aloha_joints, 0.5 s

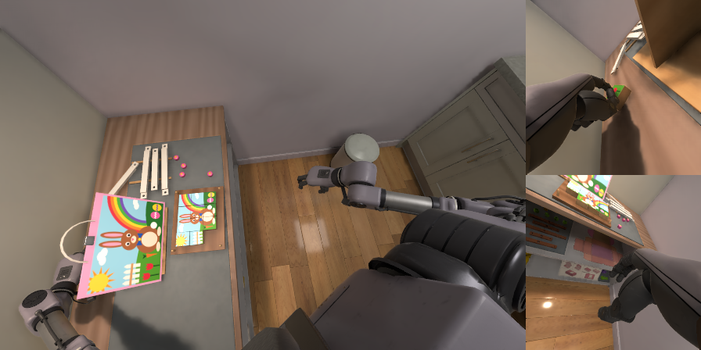R joints -50 51 133 29 -36 4, 260 -329 95, 0 0 -100, 85 52 0, 60, tips 15 9 124, 24 84 125, 5 84 125, -11 40 66, -27 38 59. L joints 27 30 45 78 -43 -82, 600 484 17, 35 2 -94, -82 49 -29, 0, tips 33 -78 94, 27 -111 121, 5 -40 64, -11 -37 58, -27 -36 54. Torso joints 600. Base. Head -39 69. Camera 203 -36 828, 28 -23 -93, -63 -77 0
[0.479, 0.519, 0.792, 1.367, -0.753, -1.434, 0.00, 0.033, -0.078, 0.094, 0.027, -0.111, 0.121, 0.005, -0.040, 0.064, -0.011, -0.037, 0.058, -0.027, -0.036, 0.054, -0.876, 0.898, 2.320, 0.510, -0.630, 0.066, 0.63, 0.015, 0.009, 0.124, 0.024, 0.084, 0.125, 0.005, 0.084, 0.125, -0.011, 0.040, 0.066, -0.027, 0.038, 0.059, 0.600, 0.000, 0.000, 0.000, -0.687, 1.199]

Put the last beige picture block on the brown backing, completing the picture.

[0.495, 0.519, 0.751, 1.389, -0.753, -1.474, 0.00, 0.032, -0.079, 0.094, 0.027, -0.109, 0.121, 0.005, -0.040, 0.064, -0.011, -0.037, 0.059, -0.027, -0.036, 0.055, -0.879, 0.901, 2.320, 0.508, -0.627, 0.069, 0.63, 0.015, 0.009, 0.124, 0.024, 0.084, 0.126, 0.005, 0.085, 0.125, -0.011, 0.040, 0.066, -0.027, 0.038, 0.059, 0.600, 0.000, 0.000, 0.000, -0.687, 1.199]
